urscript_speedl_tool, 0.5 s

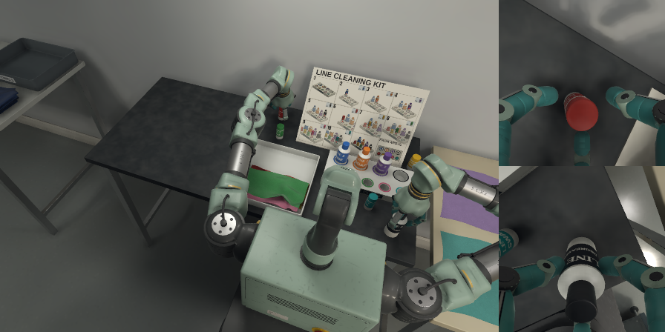R 475 868 516, 0 100 0, 15 0 -99, 39, tips 0 -28 147, 24 14 146, -23 14 146. L 149 891 1082, 12 91 39, 76 -33 56, 55, tips 0 36 147, 31 -18 146, -31 -17 146. Base. Camera 946, 0 76 65, 100 0 0

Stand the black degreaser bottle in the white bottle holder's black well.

speedl(in_tool([0.002, -0.003, -0.029, 0.00, 0.00, 0.00]), a=5) # right
rq_move(214) # right
set_thumb([0.000, 0.015, -0.006]) # right
set_index([-0.017, -0.010, -0.010]) # right
set_middle([0.018, -0.010, -0.010]) # right
speedl(in_tool([0.000, 0.000, 0.000, 0.00, 0.00, 0.00]), a=5) # left
rq_move(154) # left
set_thumb([0.000, 0.000, 0.000]) # left
set_index([0.000, 0.000, 0.000]) # left
set_middle([0.000, 0.000, 0.000]) # left
set_base([0.000, 0.000, 0.000])
